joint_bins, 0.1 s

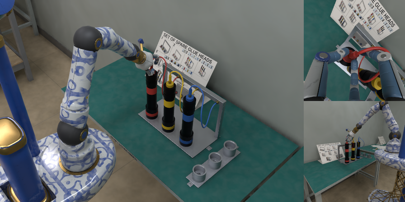R joints -19 21 -1 114 3 2 86, 610 179 1072, 65 21 -73, 31 -95 1, 27, tips 0 -22 147, 18 11 147, -18 11 146. Torso joints 597. Base. Camera -321 -867 2132, 49 55 -68, 74 -67 0

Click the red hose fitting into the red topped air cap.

131 135 132 108 122 160 133 48 128 128 128 128 128 128 128 128 128 129 128 128 128
